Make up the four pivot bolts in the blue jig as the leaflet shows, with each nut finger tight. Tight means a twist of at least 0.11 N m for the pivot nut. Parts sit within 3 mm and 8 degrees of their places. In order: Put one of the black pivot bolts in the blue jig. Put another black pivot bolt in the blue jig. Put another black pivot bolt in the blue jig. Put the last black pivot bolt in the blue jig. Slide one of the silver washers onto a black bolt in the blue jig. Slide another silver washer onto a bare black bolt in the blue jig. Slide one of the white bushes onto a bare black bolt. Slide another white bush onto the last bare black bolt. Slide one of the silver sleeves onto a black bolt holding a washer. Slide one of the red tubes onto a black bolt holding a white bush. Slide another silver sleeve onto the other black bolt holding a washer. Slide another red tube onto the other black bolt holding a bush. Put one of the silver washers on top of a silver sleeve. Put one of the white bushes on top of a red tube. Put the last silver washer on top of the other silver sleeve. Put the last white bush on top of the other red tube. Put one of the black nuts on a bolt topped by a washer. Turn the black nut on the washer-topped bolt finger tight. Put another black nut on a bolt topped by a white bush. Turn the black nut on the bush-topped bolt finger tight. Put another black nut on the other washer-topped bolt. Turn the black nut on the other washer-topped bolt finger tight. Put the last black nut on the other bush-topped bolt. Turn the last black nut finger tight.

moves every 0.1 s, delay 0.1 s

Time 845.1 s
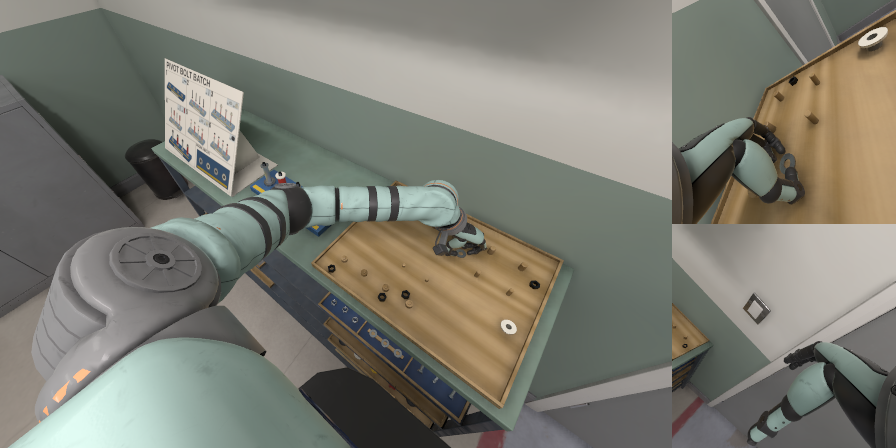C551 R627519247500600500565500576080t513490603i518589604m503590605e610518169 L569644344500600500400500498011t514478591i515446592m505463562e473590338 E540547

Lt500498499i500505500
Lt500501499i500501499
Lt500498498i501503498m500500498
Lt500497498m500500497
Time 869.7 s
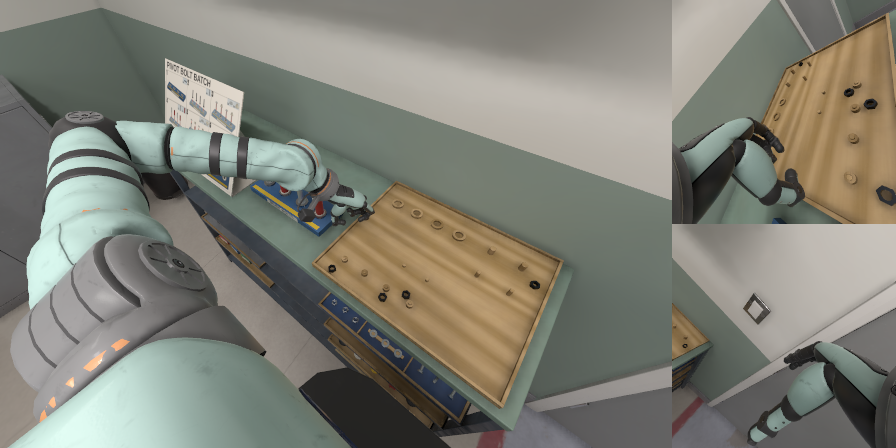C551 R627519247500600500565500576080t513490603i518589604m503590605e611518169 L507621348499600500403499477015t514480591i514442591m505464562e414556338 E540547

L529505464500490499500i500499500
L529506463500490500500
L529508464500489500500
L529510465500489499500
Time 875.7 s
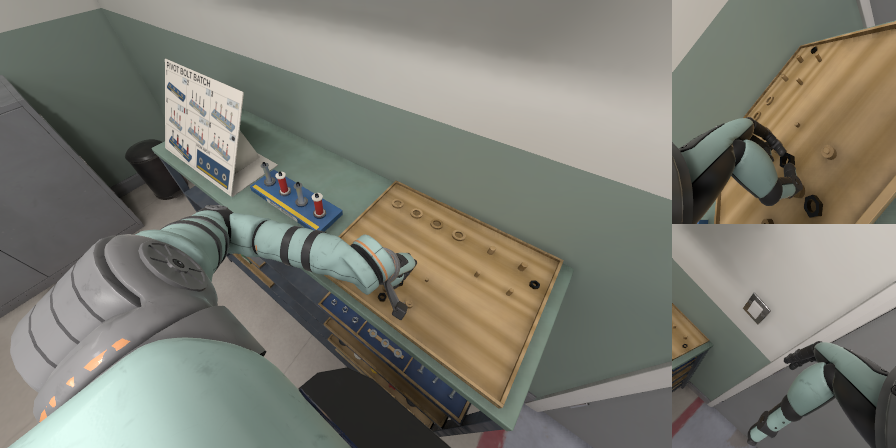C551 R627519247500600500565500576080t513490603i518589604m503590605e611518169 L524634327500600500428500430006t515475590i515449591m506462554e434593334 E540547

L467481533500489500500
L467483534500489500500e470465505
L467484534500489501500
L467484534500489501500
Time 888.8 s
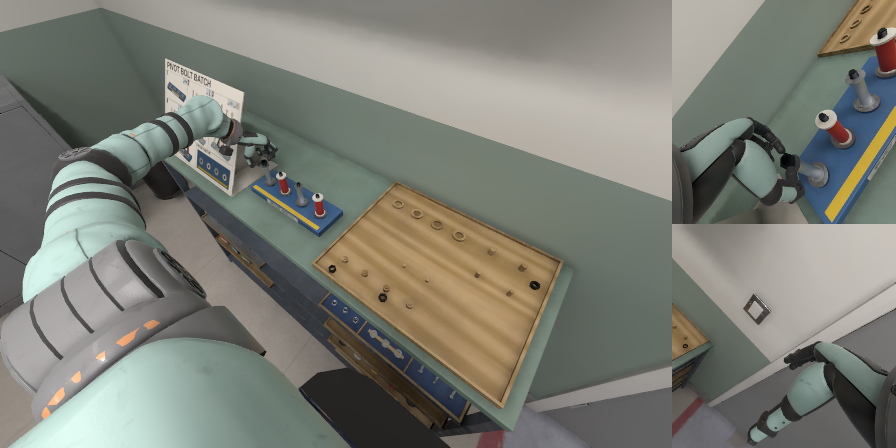C551 R627519248500600500565500576080t513490603i518589604m503590605e611518169 L444622413500600500420500440013t515479591i514443592m506463558e408563332 E540547

L499499499500469501500m500500504
L500499498500456501500m500500503
L501498497500457499500
L500497497501460499500
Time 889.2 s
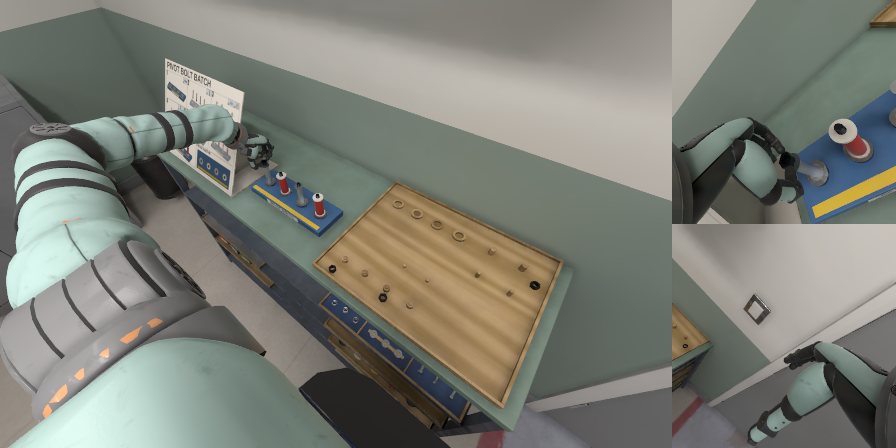C551 R627519248500600500565500576080t513490603i518589604m503590605e611518169 L444623413499600499465499406012t514478591i514443592m506464562e406550331 E540547

L500498498500457500500
L499498500501451500500
L498497501501447500500
L499497499501445500500
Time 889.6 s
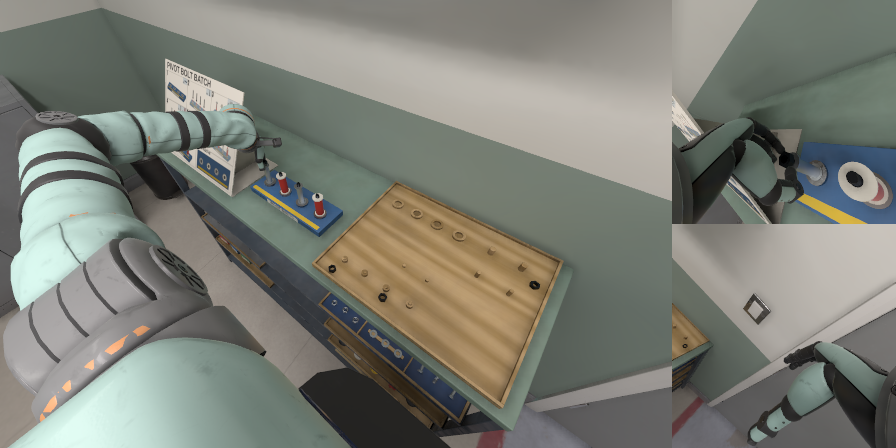C551 R627519248500600500565500576080t513490603i518589604m503590605e611518169 L443622413501600499536499407012t514478591i514443592m506464562e409553334 E540547

L500498498500445501500
L501498498499446502500
L501498498499458502500
L501499498500480501500
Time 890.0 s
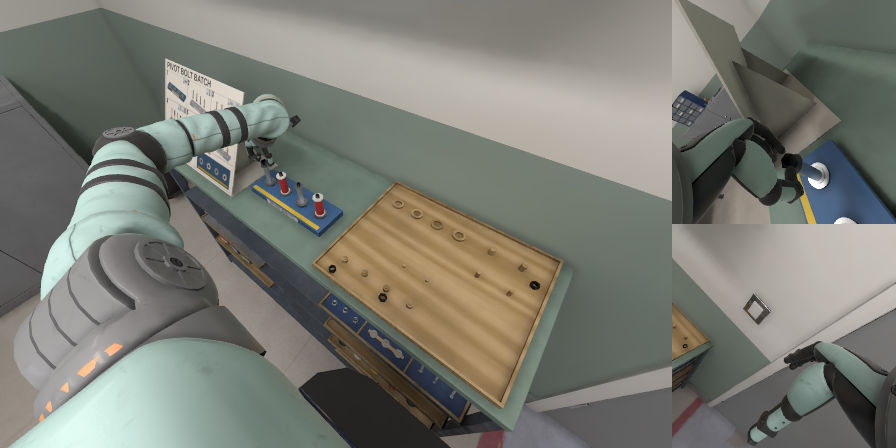C551 R627519247500600500565500576080t513490603i518589604m503590605e611518169 L443622413500600500591500458012t514478591i514443592m506464562e422563342 E540547

hold
hold
hold
hold
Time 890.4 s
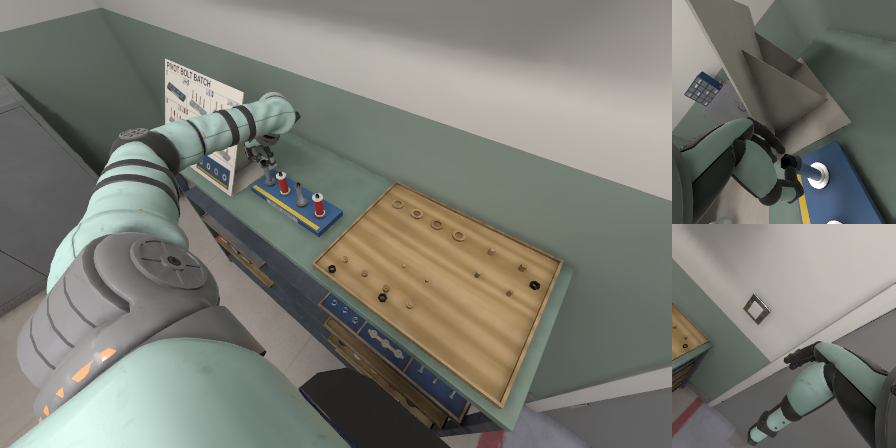C551 R627519247500600500565500576080t513490603i518589604m503590605e611518169 L443622413500600500592500462012t514478591i514443592m506464562e423563342 E540547

L501499499
hold
L500499499
hold
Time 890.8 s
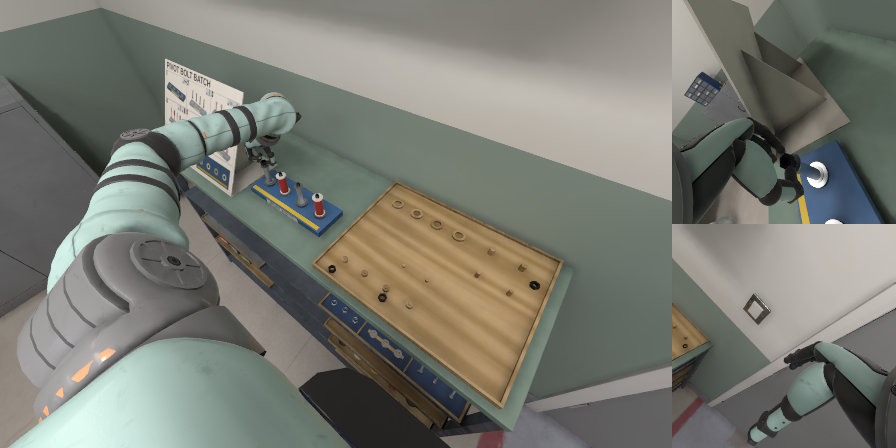C551 R627519247500600500565500576080t513490603i518589604m503590605e611518169 L443622412500600500592500461012t514478591i514443592m506464562e423563342 E540547

hold
hold
Lt501497500i501503500
Lt501495500i501505500
Li501505500
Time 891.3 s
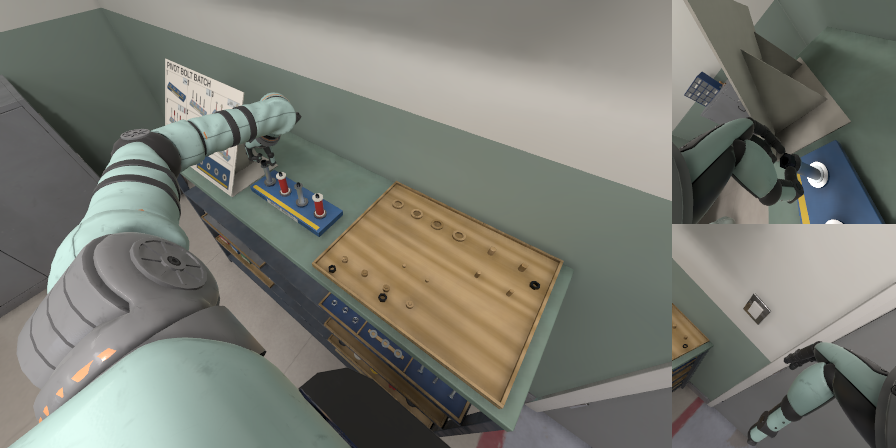C551 R627519247500600500565500576080t513490603i518589604m503590605e611518169 L443622413500600500592500461010t514477591i515445592m506464562e423563342 E540547

Li500505500
Lt500502499i500501499
Lt500499498i500503498m500500499
Lt500495497i501505497m500500497
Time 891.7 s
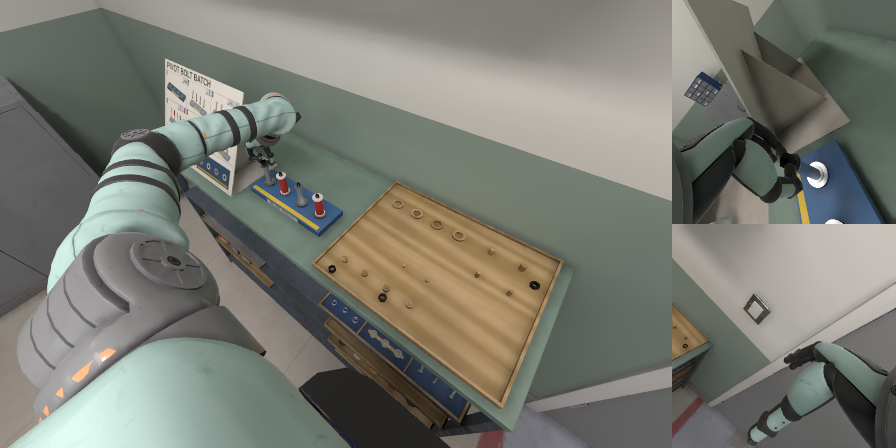C551 R627519247500600500565500576080t513490603i518589604m503590605e611518169 L443622413500600500592500461007t515476591i515448592m506464562e423563342 E540547

Lt500494497i501506497
L500498499500504500500t500494498i501506498m500500497
L499498499500523500500t500493498m500500497
L499498499500543500500i501507498
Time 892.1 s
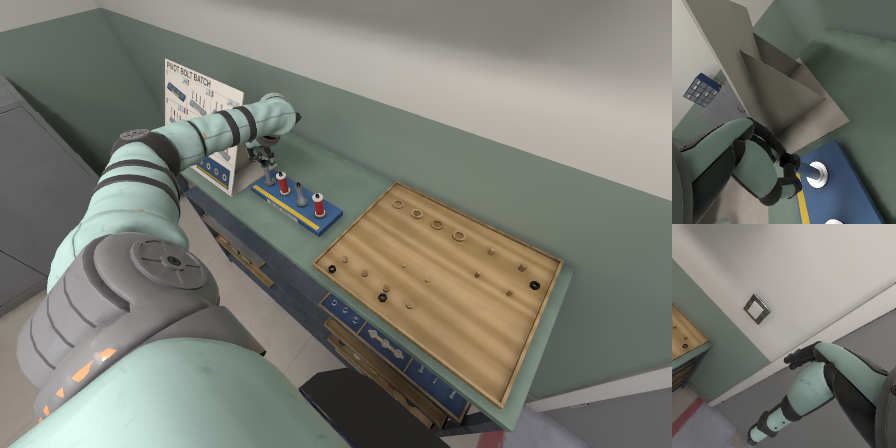C551 R627519247500600500565500576080t513490603i518589604m503590605e611518169 L443622413500600500589500454006t515475590i515449591m506464559e420562340 E540547

L499498499500553500500t501493497i501507497m500500497
L500498500500555499500e473473483
L500498500500555499500
L501498499499554499500m500500498
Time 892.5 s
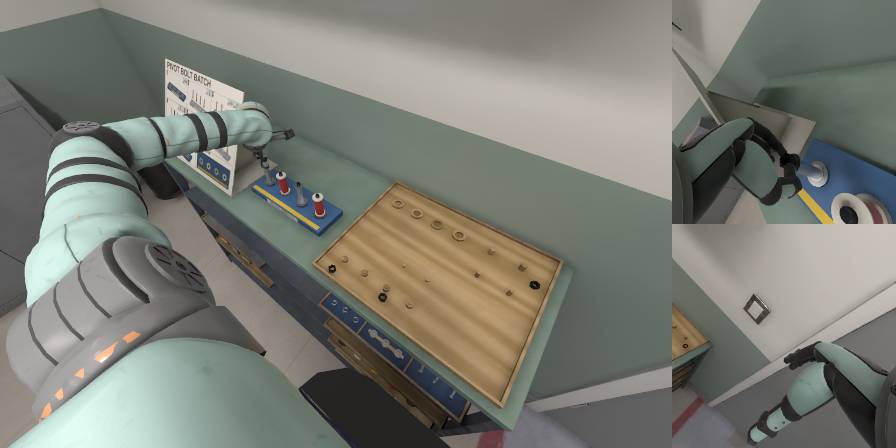C551 R627518247500600500565500576080t513490603i518589604m503590605e611518170 L443622413499600499530500405005t515475590i515449592m506464556e408550333 E540547

L501498499500548499500
L500498500501542499500
L500498501500540499500m500499499e496520496
L500497500500544499500
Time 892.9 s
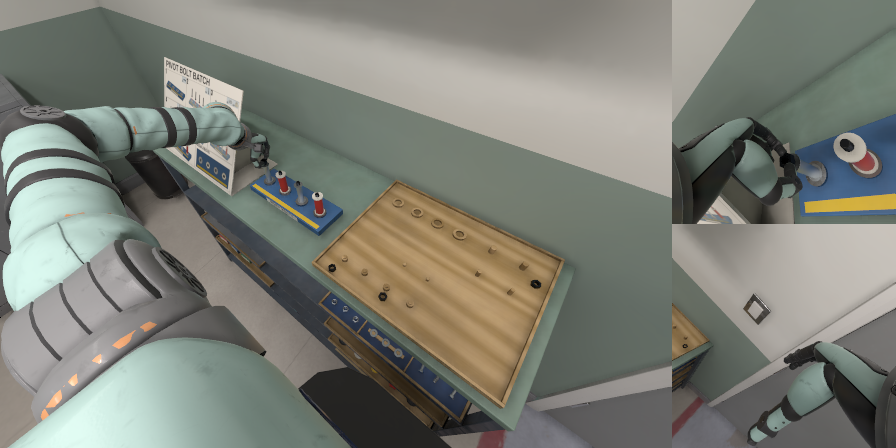C551 R627518247500600500565500576080t513490603i518589604m503590605e611518169 L443622413498600499460499408005t515475590i515450591m506464554e405551331 E540547

L499497499501545499500
L500498499501529498500
hold
hold
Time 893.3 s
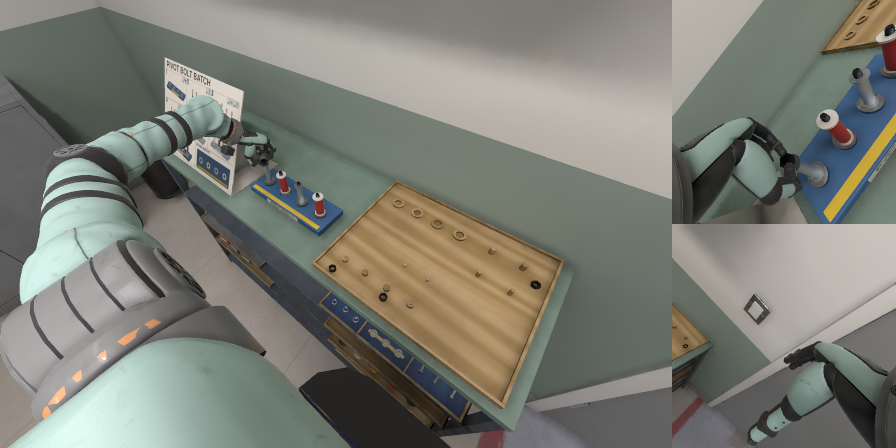C551 R627518247500600500565500576080t513490603i518589604m503590605e611518169 L444622413501600500421501439006t515475590i515450592m506463553e408563331 E540547

hold
hold
hold
hold
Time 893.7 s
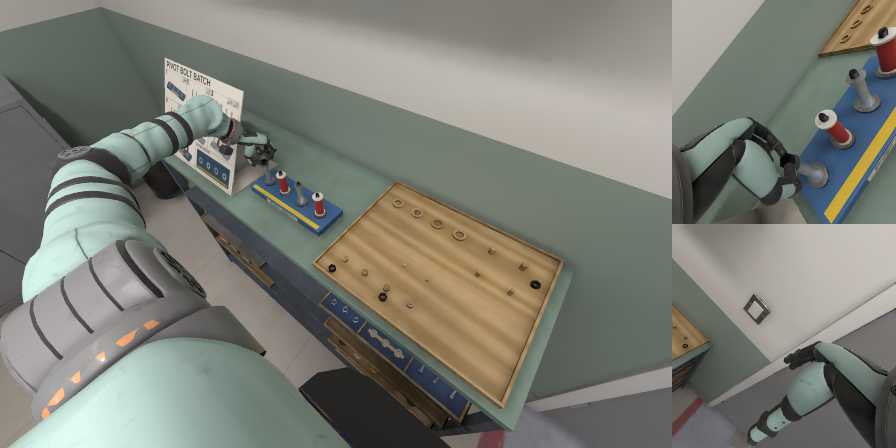C551 R627518247500600500565500576080t513490603i518589604m503590605e611518169 L444622413500600500421500439006t515475590i515449592m506463553e408563332 E540547

L500497498
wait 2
Lt500495498i501505498
Lt500498499i500502499
Lt500501500i500499500
Lt500502500
Lt500502500i500498500
Lt500503500i500498499
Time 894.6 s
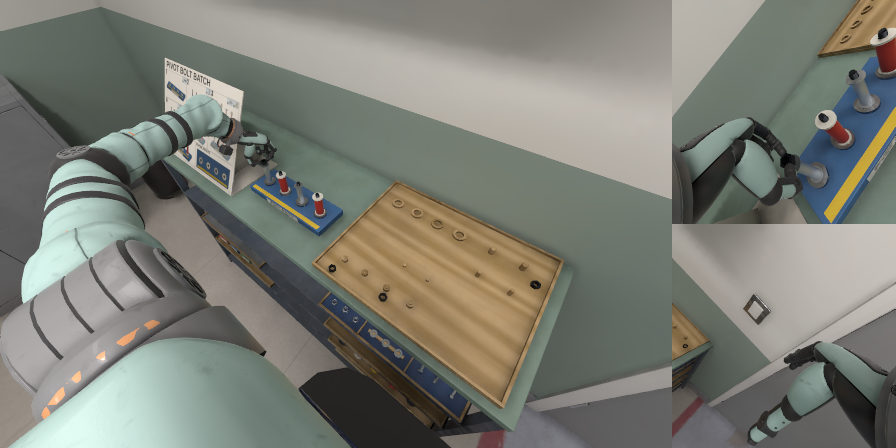C551 R627518247500600500565500576080t513490603i518589604m503590605e611518169 L444622413500600500421500439008t515476591i515448592m506463553e408562331 E540547

Lt500504500i500496500
Lt500502500
Lt499500500i499497500m500501504
Lm500501506
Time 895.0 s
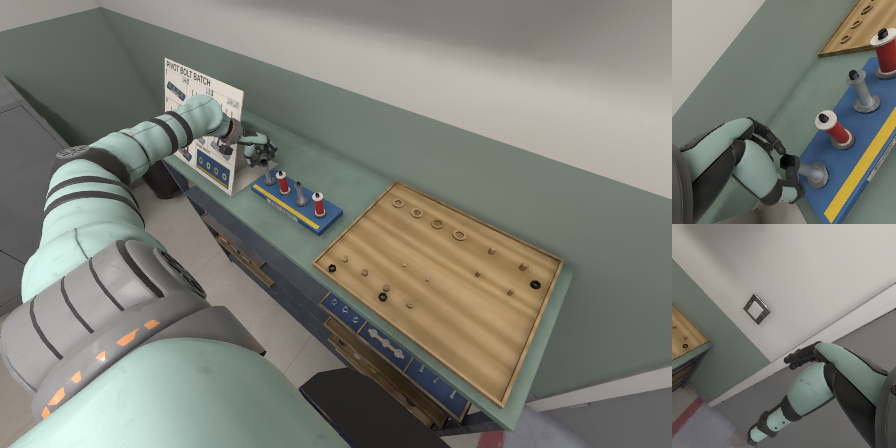C551 R627519247500600500565500576080t513490603i518589604m503590605e611518169 L444622413500600500421500439013t515480591i515444592m506463553e408562331 E540547

L499498499500497500500m500501506
L499498499500478501500m500500505
L500498499500458501500
L500498497500455500500m500499502
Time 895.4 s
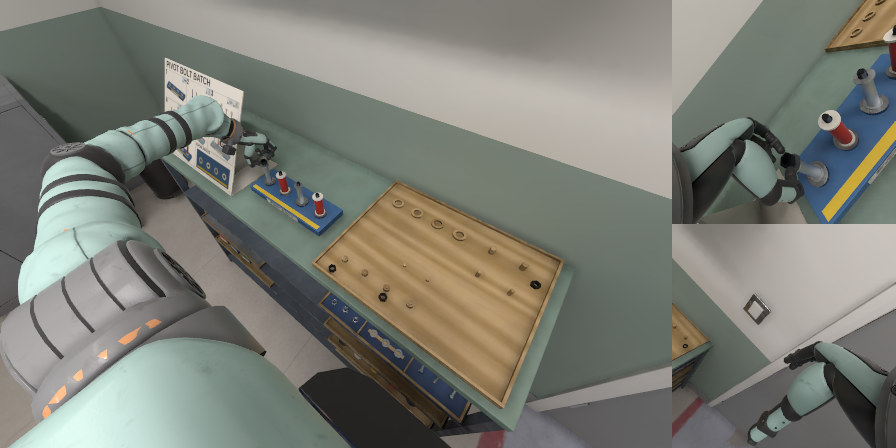C551 R627518247500600500565500576080t513490603i518589604m503590605e611518169 L443622413499600499438499422013t514479591i514443592m506464560e405554330 E540547

L500497497501460499500
L500498498501460500500
L499498499500454500500
L499497500501448500500
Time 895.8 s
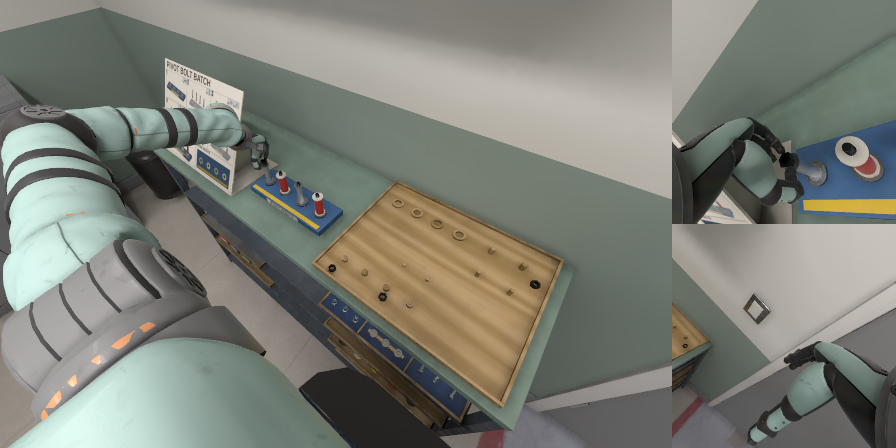C551 R627519247500600500565500576080t513490603i518589604m503590605e611518170 L443622412500600499498499400013t514479591i514443592m506463562e407548332 E540547

L499497500501445501500
L499498499500445501500
L500499498500445501500e534524521
L501498498500451501500
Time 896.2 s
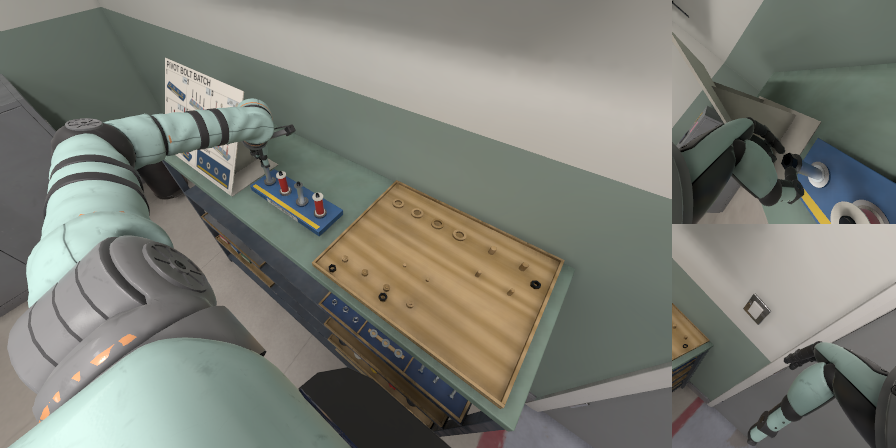C551 R627519247500600500565500576080t513490603i518589604m503590605e611518169 L443622413501600500573499431013t514479591i514443592m506463562e417559339 E540547

L502497498500472502500
L501499497499491501500
hold
hold
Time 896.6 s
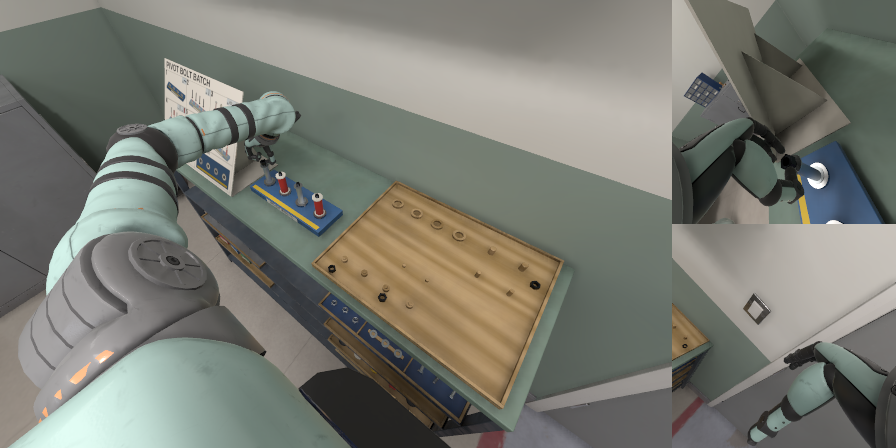C551 R627519247500600500565500576080t513490603i518589604m503590605e611518169 L443622412500600500592500462013t514479591i514443592m506463562e423561342 E540547

hold
hold
L500499500
hold
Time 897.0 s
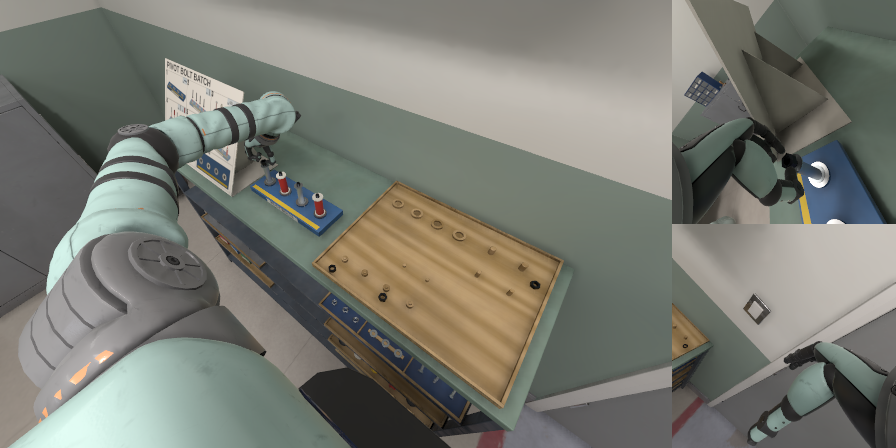C551 R627519247500600500565500576080t513490603i518589604m503590605e611518169 L443622412500600500592500461013t514479591i514443592m506463562e423562342 E540547

L500499499
hold
hold
Lt500499500i500501500
Lt501495500i501505500
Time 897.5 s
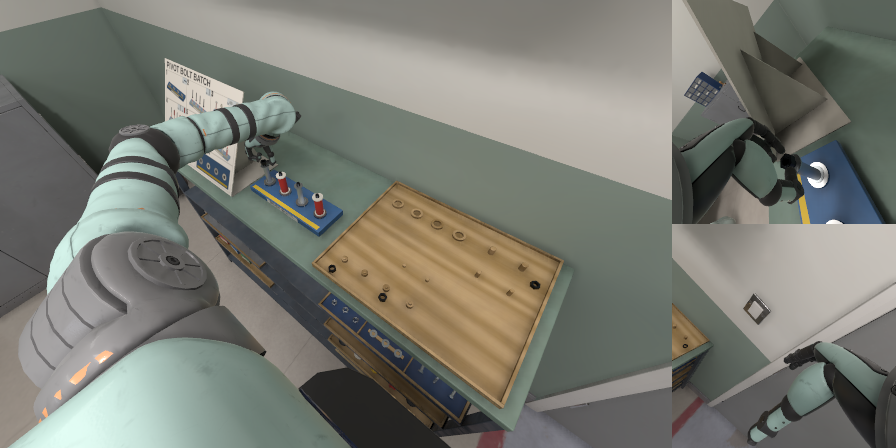C551 R627519247500600500565500576080t513490603i518589604m503590605e611518169 L443622412500600500592500461013t514479591i514443592m506463562e424562342 E540547

hold
Li500505500
Li500505500
Lt499501499i500502499
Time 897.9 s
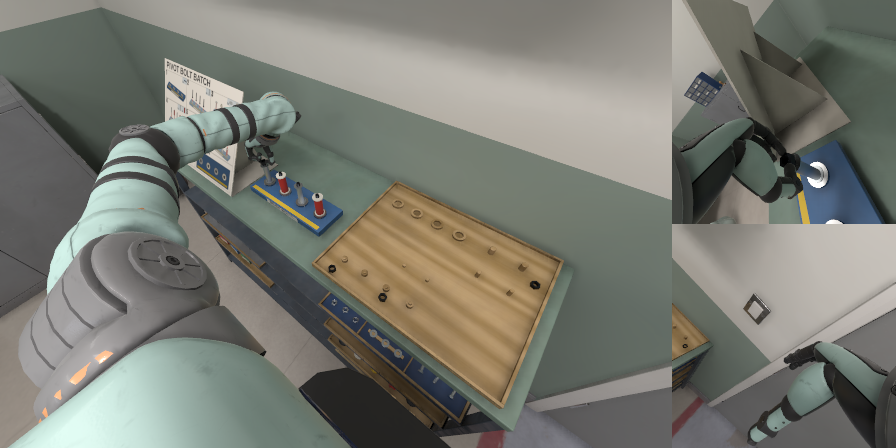C551 R627519247500600500565500576080t513490603i518589604m503590605e611518169 L443622412500600500592500461007t515475591i515448592m506463562e423562342 E540547

Lt500498498i501503498m500500499
Lt500495497i501505497m500500497
Li501505497
L499498499500514500500t501493497i501507497m500500497
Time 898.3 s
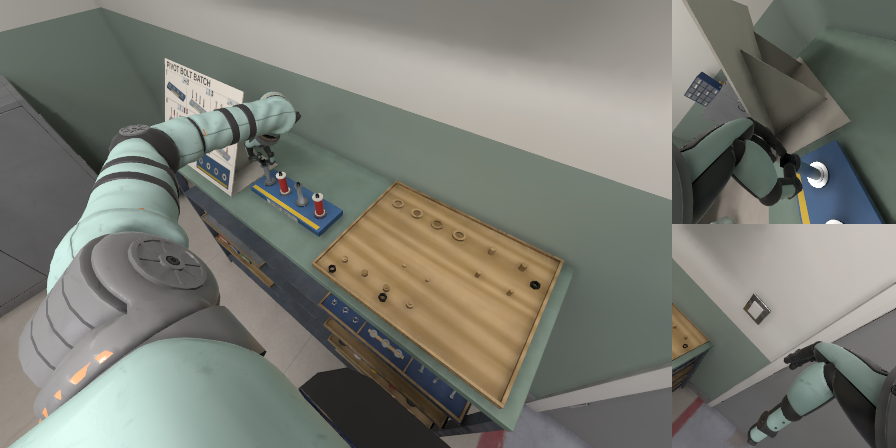C551 R627519247500600500565500576080t513490603i518589604m503590605e611518169 L443622412500600500592500461006t515475590i515449591m506463559e424562342 E540547

L499498499500537500500t501493498m500500497
L499498499500551500500
L500498499500554499500m500500497
L500499500500555499500
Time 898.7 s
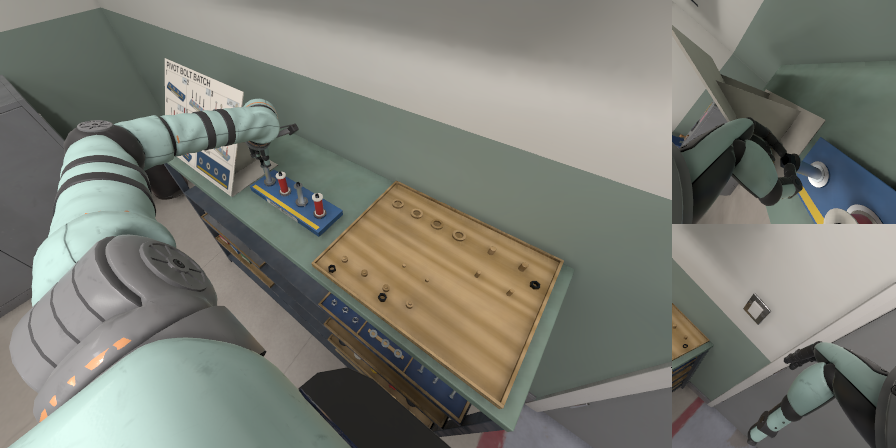C551 R627519247500600500565500576080t513490603i518589604m503590605e611518169 L443622413499600499548500412006t515475590i515450591m506463556e411554336 E540547

L501499499500555499500
L501499499500550499500t500493497m500500498
L500498500500543499500
L500498501501539499500
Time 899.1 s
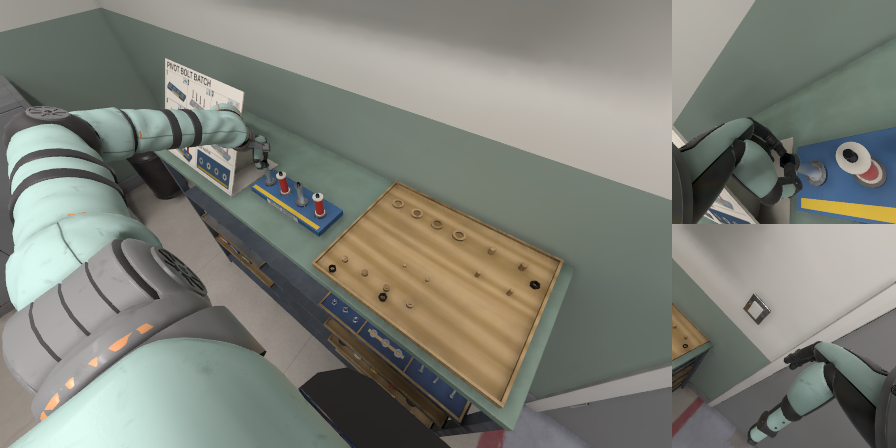C551 R627519248500600500565500576080t513490603i518589604m503590605e611518169 L444622413499600499474498403006t515475590i515450591m506463554e406548331 E540547

L500498501501541499500e497529498
L499498500500546499500
L499498499500538498500
L501498498501518498500
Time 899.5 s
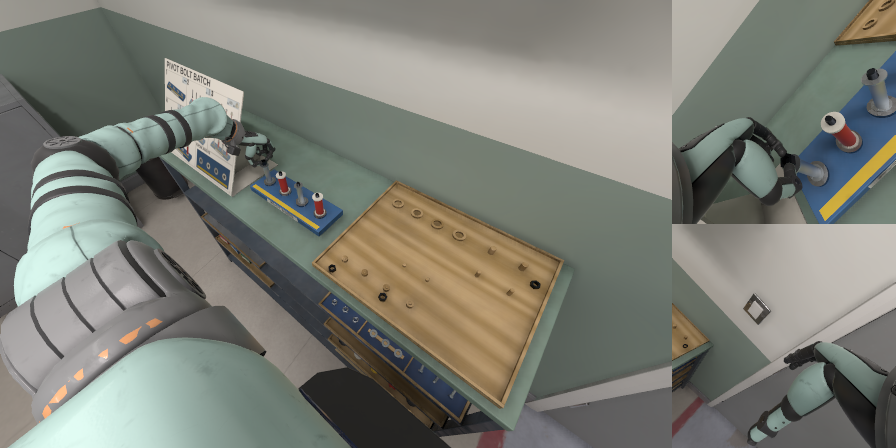C551 R627519247500600500565500576080t513490603i518589604m503590605e611518169 L444622413500600500423500436006t515475590i515450591m506463554e408561331 E540547

hold
hold
hold
hold
